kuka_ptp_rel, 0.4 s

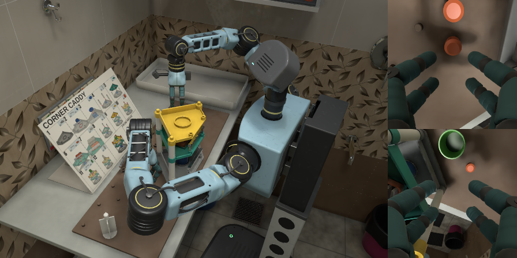R joints 127 20 -103 87 -51 91 -61, 433 -26 215, -6 7 -100, 57 -82 -9, 36, tips 19 -26 131, 19 26 131, -19 26 131, -19 -26 131. L joints 115 72 -109 128 99 -89 104, 377 258 69, 0 0 -100, -64 -77 0, 35, tips 19 25 131, 19 -26 131, -19 -25 131, -19 25 131. Torso joints 613. Base. Camera -134 835 904, 38 -68 -63, -85 -52 4

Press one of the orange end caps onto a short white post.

R: PTP_REL {A1 -4.99, A2 4.89, A3 -8.02, A4 7.20, A5 -9.28, A6 -9.20, A7 8.52}
R: GRIP(36.7)
L: PTP_REL {A1 0.00, A2 0.06, A3 -0.01, A4 0.05, A5 -0.03, A6 0.01, A7 -0.01}
